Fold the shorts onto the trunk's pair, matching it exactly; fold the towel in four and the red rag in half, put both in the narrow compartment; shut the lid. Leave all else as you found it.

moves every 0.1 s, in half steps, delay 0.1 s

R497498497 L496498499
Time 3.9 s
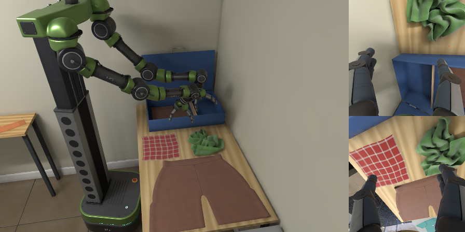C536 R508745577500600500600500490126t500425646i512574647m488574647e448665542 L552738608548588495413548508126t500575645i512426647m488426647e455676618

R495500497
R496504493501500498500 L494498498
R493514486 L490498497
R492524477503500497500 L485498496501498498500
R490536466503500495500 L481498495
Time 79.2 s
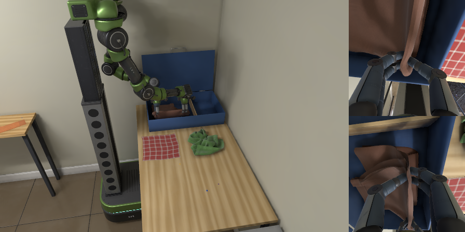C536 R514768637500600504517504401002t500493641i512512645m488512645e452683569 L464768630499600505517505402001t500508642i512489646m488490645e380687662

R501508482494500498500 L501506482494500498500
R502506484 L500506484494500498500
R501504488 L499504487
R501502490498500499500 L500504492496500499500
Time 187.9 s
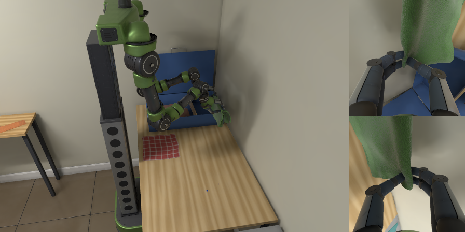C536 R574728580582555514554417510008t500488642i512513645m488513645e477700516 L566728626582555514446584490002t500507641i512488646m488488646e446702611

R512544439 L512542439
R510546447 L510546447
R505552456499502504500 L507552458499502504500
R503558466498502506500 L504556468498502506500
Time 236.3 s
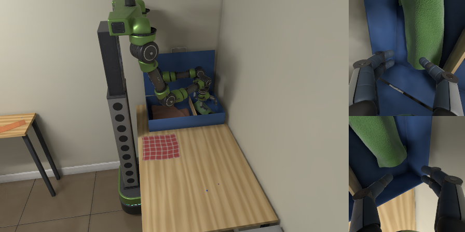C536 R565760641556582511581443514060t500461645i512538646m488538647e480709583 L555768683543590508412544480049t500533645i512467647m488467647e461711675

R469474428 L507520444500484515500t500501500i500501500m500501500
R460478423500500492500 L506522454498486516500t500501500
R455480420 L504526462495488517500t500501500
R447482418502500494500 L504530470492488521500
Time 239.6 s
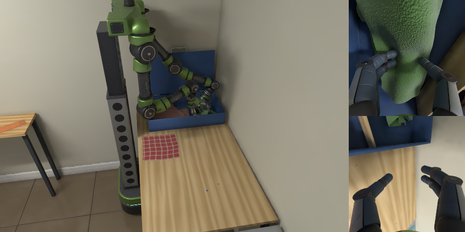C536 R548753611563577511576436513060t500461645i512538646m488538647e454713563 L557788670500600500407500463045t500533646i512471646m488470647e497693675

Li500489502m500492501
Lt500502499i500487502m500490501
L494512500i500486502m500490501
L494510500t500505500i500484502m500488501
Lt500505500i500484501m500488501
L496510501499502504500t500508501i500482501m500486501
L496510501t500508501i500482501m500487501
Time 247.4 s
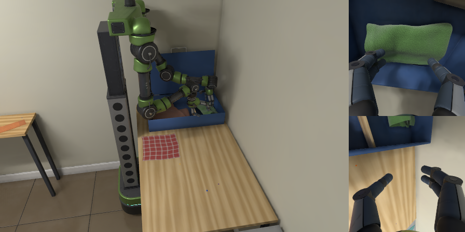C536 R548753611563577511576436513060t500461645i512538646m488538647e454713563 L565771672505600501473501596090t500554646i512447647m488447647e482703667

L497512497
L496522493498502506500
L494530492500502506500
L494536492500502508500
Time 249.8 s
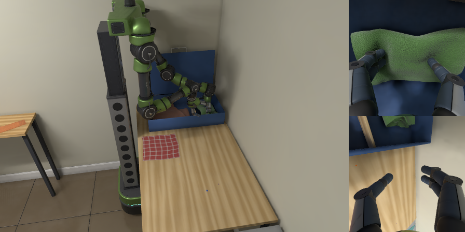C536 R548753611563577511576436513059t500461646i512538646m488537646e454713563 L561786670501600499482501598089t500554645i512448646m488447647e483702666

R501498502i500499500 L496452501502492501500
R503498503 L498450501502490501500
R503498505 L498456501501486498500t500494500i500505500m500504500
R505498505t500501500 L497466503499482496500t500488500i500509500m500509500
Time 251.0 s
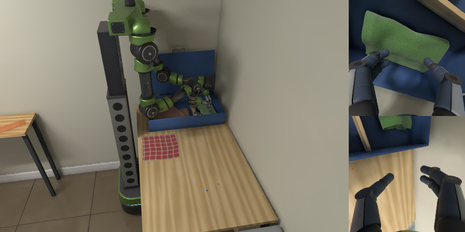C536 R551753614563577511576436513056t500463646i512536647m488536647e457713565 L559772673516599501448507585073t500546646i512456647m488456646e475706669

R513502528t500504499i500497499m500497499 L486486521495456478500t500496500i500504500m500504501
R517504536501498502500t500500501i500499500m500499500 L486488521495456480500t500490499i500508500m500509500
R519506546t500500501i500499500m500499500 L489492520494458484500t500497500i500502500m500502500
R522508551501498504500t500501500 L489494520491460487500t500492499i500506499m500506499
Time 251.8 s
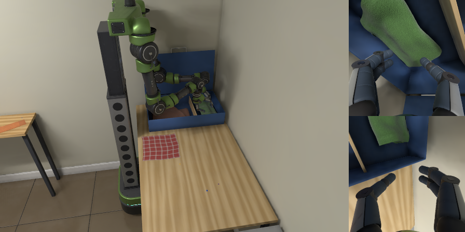C536 R558755628561578512577438513049t500467645i512533647m488533647e467713572 L557770680531595505419524553057t500537646i512463646m488463647e467709672

R515514554t500503500i500497499m500497499 L488502522482460491500t500496500i500503500m500503500
R512514549500498506500t500499500i500498500m500499500 L488502524482458491500t500498500
R510518542500498508500 L488502524482458489500t500496500i500503500m500503500
R508522539499500510500t500499500 L490502522482458489500t500499500i500502500
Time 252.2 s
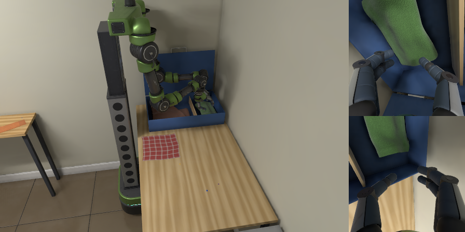C536 R560757636558580513579440514044t500469645i512530646m488530646e473711578 L555770683535594503411532531052t500535645i512465647m488466646e465710674

R505530535501500513500 L490502522482460489500t500497500i500502500m500502500
R503536534500500515500 L491504520482462491500t500499500i500501500m500500501
R504540532500498515500t500501500m500499500 L491504520484464492500t500496500i500503500m500503500
R502542532500498516500 L491502518484468492500t500499500
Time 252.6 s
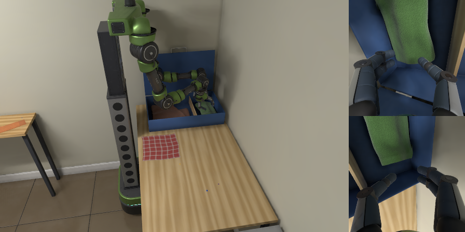C536 R561762642553584513583446514045t500469645i512530647m488530647e479709582 L554771687540592502408539507048t500532645i512467647m488467647e462711676

R503540530498498516500 L492502516487472493500t500497499m500503499
R502538525498500514500 L493502513489476493500t500499500i500503500m500502500
R501530519499500512500t500503499i500497499m500497499 L494502509491482494500t500497500m500502500
R501522513500500508500t500501500i500499500m500499500 L497500505495488497500t500494499i500504499m500504499
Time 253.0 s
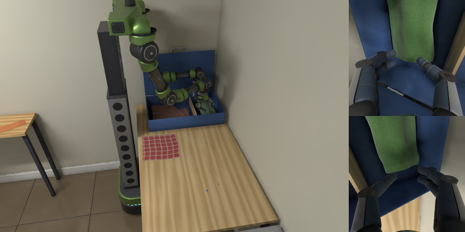C536 R562769647545588512587453515043t500470645i512530647m488530647e485707587 L553772690543590502410543490042t500530645i512470647m488470646e460711677

L497498503497492497500t500501500i500501500m500501500
Rt500499501
hold
hold
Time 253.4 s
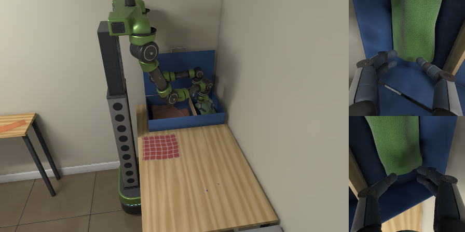C536 R562771648543590512589456515042t500470646i512529647m488529647e487705589 L553772691544590502412544485041t500530645i512471647m488471646e458711677

hold
hold
hold
R497498497
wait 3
R497488489499500496500t500499500i500501500m500502500 L498498493
R497474479499502489500t500497500i500503500m500503500 L499498489502500501500t500497500i500503500m500503500
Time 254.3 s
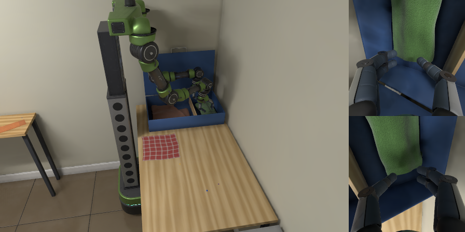C536 R562771648543590512588456515042t500470646i512529647m488529647e487705589 L553772691544590502411544485041t500530645i512471647m488471646e458711677

R496454462499502481500 L499498481t500498500i500502500m500502500
R497438448498504475500t500497500i500503500m500503500 L498498475504498501500t500496499i500503499m500503499
R496434437499504473500 L499500465t500501500i500501500m500499500
R494438430498504475500t500498500i500502500m500502500 L502502455503498503500t500497500i500503500m500502500
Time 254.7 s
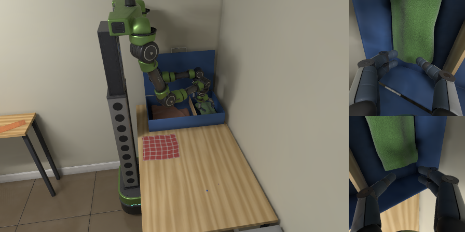C536 R562764642551585511584448514048t500467646i512532647m488532647e480709583 L553772688544590504411544485036t500527645i512474646m488474646e458711676

R486450426499502479500i500502500 L505506443503498505500t500501501i500499501m500499501
R477462422500502485500t500498500i500502500m500502500 L509510436502498507500t500497500i500502500m500502500
R463472414501500490500i500502500 L510514430502500507500t500500501i500499500m500501500
R452478407502500492500t500498500i500502500m500503500 L508516430502500509500t500499500i500501500m500501500
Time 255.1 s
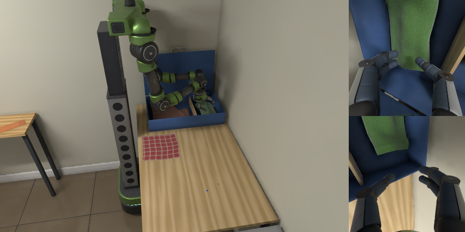C536 R561757632560580510578439513051t500465646i512534646m488533646e473711577 L554773681542591505411542485035t500527645i512474647m488474647e460711675

R444482405502500494500t500498500i500502500m500502500 L506518438501500511500
R441484410t500498500i500502500m500502500 L503520451499500510500
R449486427499502496500t500498500i500502500 L498522467499500512500
R460490446 L495526480496500514500
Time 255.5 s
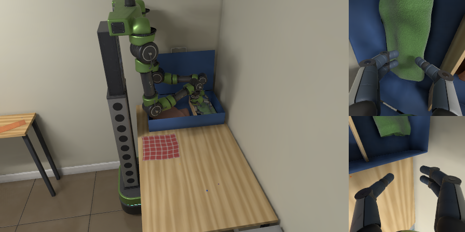C536 R552753616562577511576437513056t500463646i512536646m488536646e457713565 L555776670536593506408537485034t500526645i512475647m488475646e465710673

R477494469m500501500 L493530486496500515500
R487498486 L492534492495500517500
R495498497500500500500 L491536494497500518500
L493534496498500516500
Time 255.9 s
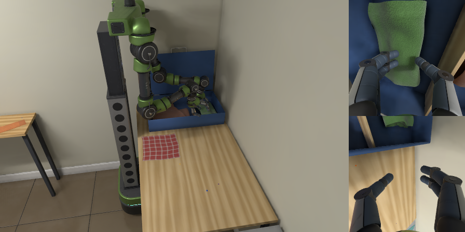C536 R548753611564577510575436513058t500462646i512537646m488536646e454713563 L554780668529595505406530484033t500526645i512475647m488475646e469709672

L492530498498500514500
L494528498497500512500
L494526498497500510500
R498500499 L496524499498500508500
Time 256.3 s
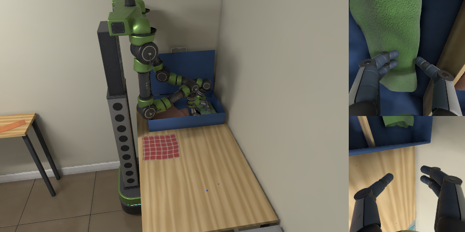C536 R548752611563577511576436513058t500462646i512537646m488537646e453713563 L553786667521598503404521484033t500526645i512475647m488475646e475706672

L498520499i500499500
L498516501499500504500t500501500
L498512501
Lm500500501
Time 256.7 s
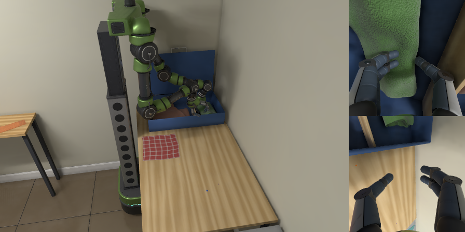C536 R548753611563577511576436513058t500462646i512537646m488537646e453713563 L553789667518598503403519484033t500526645i512475646m488475646e477705672

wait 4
Li500499501
R499498502
Lm500499501
hold
hold
L496506501
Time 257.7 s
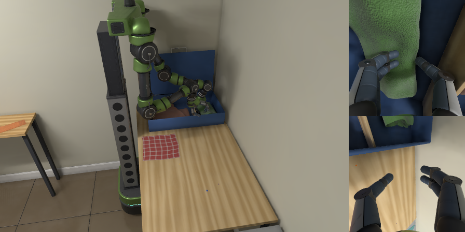C536 R548752611563577511576436513058t500462646i512537646m488537646e454713563 L553789667519598503403519484034t500526645i512475646m488476646e477705672

L498506501t500495499i500503500m500503500
L498504501t500488496i500508498m500509498
Lt500481493i500514496m500515496
Lt500483494i500514496m500514496
Lt500492498i500509498m500509498
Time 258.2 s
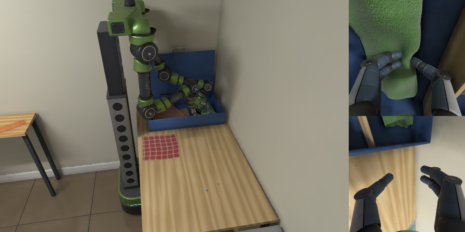C536 R548753611563577511576436513058t500462646i512537646m488537646e454713563 L553789667518598503403518484013t500513641i512484644m488482644e478705672

Lt500499501i500503500m500506499
Lt500502502i500501501m500503500
R498500499 Lt500503502i500500501m500502501
L496504501t500501501i500501501m500503500
hold
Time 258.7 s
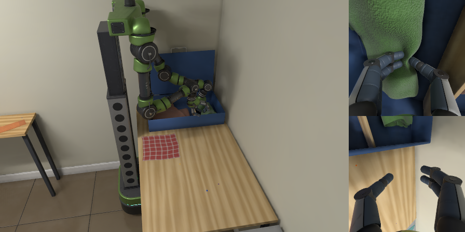C536 R548753611563577511576436513058t500462646i512537646m488537646e454713563 L553789667518598503403518484011t500513643i512486645m488484645e478705672

Lt500495498i500505499m500507498
Lt500492497i500507498m500509498
L496506501t500486494i500512496m500514496
Lt500485493i500513495m500516495
Lt500484492i500515494m500517493
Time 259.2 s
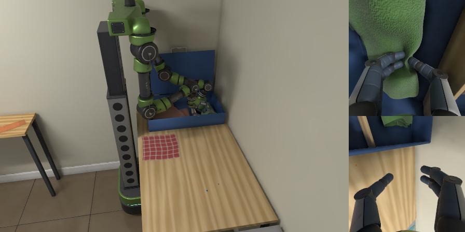C536 R548753611563577511576436513058t500462646i512537646m488537646e454713563 L554789667518598503403518484005t500509641i512488645m488486645e478705672

Li500515494m500518493
hold
Li500515494
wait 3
Lt500485492
Li500515493
hold
hold
L494502500502500501500
L494496500501500498500
L496490501502500494500
L496482501502500492500
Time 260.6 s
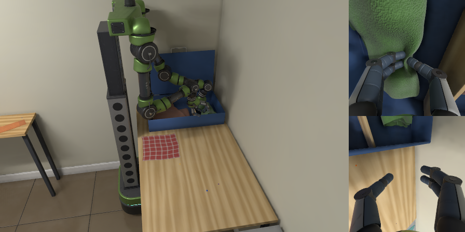C536 R548753611563577511576436513058t500462646i512537646m488537646e454713563 L554789667519598503403519484003t500508641i512489644m488487645e478705672

L498476499503500490500
L500472500501500488500
L502470501502500486500
L504468501502500484500
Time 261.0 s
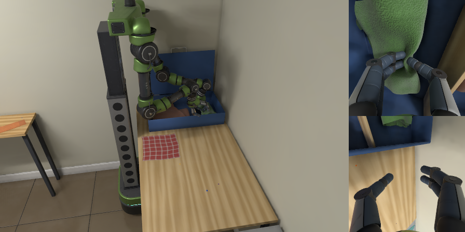C536 R548753611563577511576436513058t500462646i512537646m488537646e454713563 L554786667523597504404524484002t500508641i512489644m488488645e473707672

L506466502503500482500i500515493
L506466500503500482500m500517492
L508464500503500480500t500485492
L508464502503500480500
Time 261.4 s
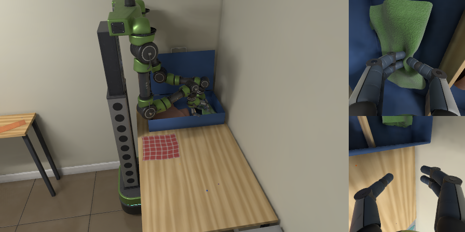C536 R548753611563577511576436513058t500462646i512537646m488537646e454713563 L555781668532595505407532485002t500507641i512489644m488488645e468709672

L508466502505500483500
L506470502504500485500
L504476501503500488500
L502484501501500490500t500485493
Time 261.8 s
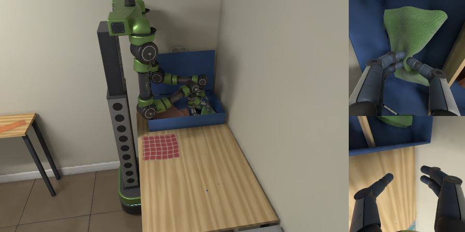C536 R548753611563577511576436513058t500462646i512537646m488537646e454713563 L557775668541591507410542485002t500507641i512489645m488488645e464710672

hold
L500494500
Li500516493
hold
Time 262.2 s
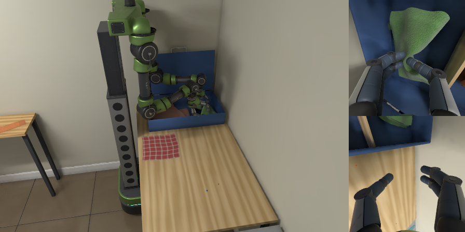C536 R548753611563577511576436513058t500462646i512537646m488537646e454713563 L557773668545589507412545486002t500507641i512488645m488488645e461711672

hold
L496502499499500502500m500518492
L494506498501500504500
L492512498500500508500t500485492
L488516499499500512500
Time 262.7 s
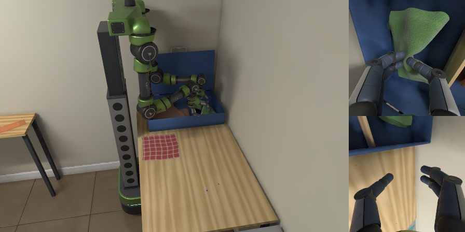C536 R548753611563577511576436513058t500462646i512537646m488537646e454713563 L557774668544590507411544486002t500507641i512489645m488488646e462711672

L486522498498500516500
L484526498497498518500
L484528498497500520500
L485528496497500520500i500516493
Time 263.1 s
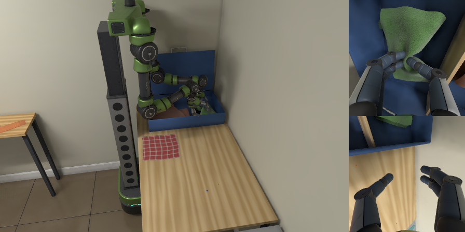C536 R548753611563577511576436513058t500462646i512537646m488537646e454713563 L555778668536593506408537485002t500507641i512489645m488488646e464710672

L486526496495500519500t500484492
L486528498497500520500
L490528499497500520500i500516493
L490530499497500520500
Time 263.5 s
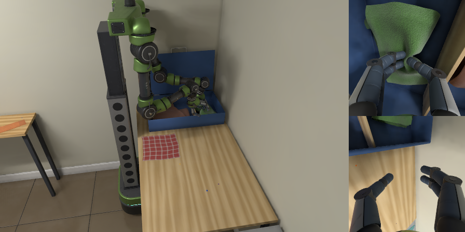C536 R548753611563577511576436513058t500462646i512537646m488537646e454713563 L552783667524597504404525484002t500508641i512489645m488488646e471708672

L492526498495500517500
L492520498496500514500i500516493
Lt500483491
hold
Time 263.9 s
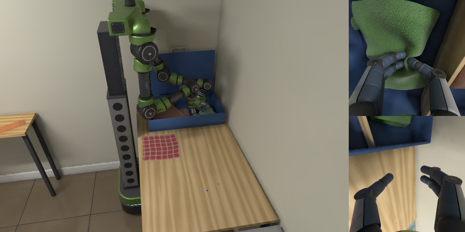C536 R548753611563577511576436513058t500462646i512537646m488537646e454713563 L551786667517599503403517484002t500508642i512490645m488489645e475706672

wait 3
L500500500t500489495i500510496m500512495
L502498501t500503501i500499500m500500499
L504496501t500510503i500493501m500494501
L508494502501500498500t500516503i500487501m500488501
